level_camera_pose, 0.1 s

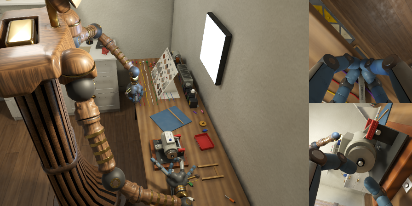R 145 1239 932, -15 -1 99, -41 91 -6, 25, tips 0 -22 163, 146 0 157, 0 23 163, -146 0 158. L -130 1323 1601, 0 100 0, -97 0 -23, 7, tips 0 11 176, 14 1 177, 1 -15 178, -15 2 178. Base. Camera 2166, 2 64 77, 100 -2 0
R536810483485499599459591494025t500500500i500500500m500500500r500500500 L468831650500600500403500477007t500500500i500500500m500500500r500500500 B500500500

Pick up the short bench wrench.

Rt500499500r501500500 L465831652500600500400500493000t500497498i490499495m500511494r513498492
